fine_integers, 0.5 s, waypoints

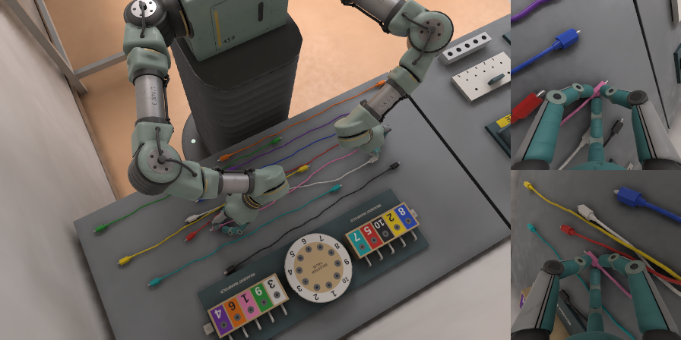R 480 -275 836, -4 -61 -79, 5 79 -61, 13, tips 0 -16 146, 13 6 146, -13 6 145. L 471 266 836, 2 61 -79, 2 79 61, 12, tips 0 15 147, 12 -6 145, -13 -6 145. Base. Camera 716 -299 1868, -30 17 -94, 48 88 0
47972,-27493,83627,-904,-29538,10130,1338,0,-1559,14641,1251,572,14569,-1340,611,14544,47142,26571,83595,414,29565,10129,1244,0,1527,14683,1238,-573,14528,-1251,-570,14542,0,0,0

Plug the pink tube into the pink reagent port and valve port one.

48004,-27590,83282,-899,-29507,10106,1748,0,-1564,14618,1449,1007,14742,-1395,1017,14748,47181,26601,83249,410,29587,10136,74,0,1537,14640,-658,409,13233,694,398,13238,-1,-1,3
